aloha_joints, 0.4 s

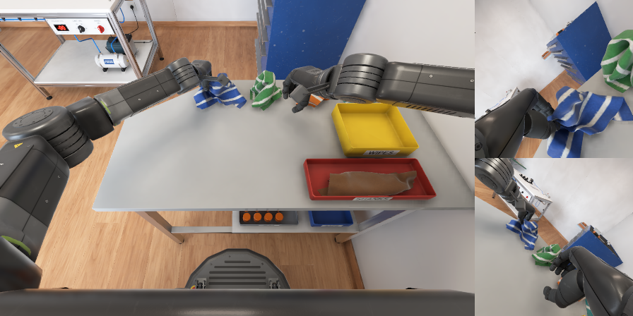R joints 98 52 -103 115 46 -49 63, 528 -150 146, 19 7 -98, 92 33 21, 32, tips 15 23 124, 21 70 125, 4 70 125, -13 71 121, -28 72 109. L joints 73 23 -81 67 29 -44 57, 705 104 56, 30 -4 -95, -94 13 -30, 0, tips 12 -39 125, 20 -50 125, 3 -51 127, -13 -47 122, -28 -49 109. Torso joints 278. Base. Head 0 55. Camera 90 -1 554, 53 0 -85, 0 -100 0
[1.266, 0.401, -1.411, 1.166, 0.498, -0.761, 0.996, 0.00, 0.012, -0.039, 0.125, 0.020, -0.050, 0.125, 0.003, -0.051, 0.127, -0.013, -0.047, 0.122, -0.028, -0.049, 0.109, 1.705, 0.903, -1.806, 2.001, 0.797, -0.847, 1.100, 0.34, 0.015, 0.023, 0.124, 0.021, 0.070, 0.125, 0.004, 0.070, 0.125, -0.013, 0.071, 0.121, -0.028, 0.072, 0.109, 0.278, 0.000, 0.000, 0.000, 0.001, 0.960]

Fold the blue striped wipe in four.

[1.337, 0.476, -1.412, 1.284, 0.588, -0.813, 0.975, 0.00, 0.017, -0.064, 0.115, 0.019, -0.036, 0.120, 0.005, -0.041, 0.123, -0.013, -0.047, 0.122, -0.028, -0.049, 0.109, 1.699, 0.942, -1.802, 1.990, 0.851, -0.777, 1.068, 0.34, 0.015, 0.023, 0.124, 0.021, 0.071, 0.125, 0.004, 0.071, 0.125, -0.013, 0.071, 0.121, -0.028, 0.072, 0.109, 0.277, 0.000, 0.000, 0.000, 0.002, 0.959]
